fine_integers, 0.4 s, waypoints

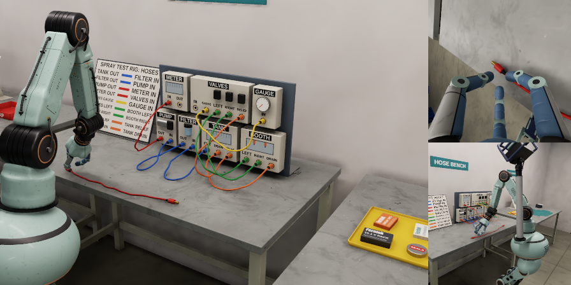R 319 247 52, 14 61 -78, -19 -75 -63, 25, tips 0 -20 146, 17 10 146, -18 10 146. Base. Camera -787 -1092 748, 79 50 -35, 53 -85 1
31873,24684,5182,-24442,2934,-943,2493,0,-2038,14616,1747,1032,14642,-1814,1001,14646,0,0,0

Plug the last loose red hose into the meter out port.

32761,27537,3393,-22492,2565,-1137,2504,0,-2046,14616,1750,1040,14638,-1824,999,14642,4,2,0
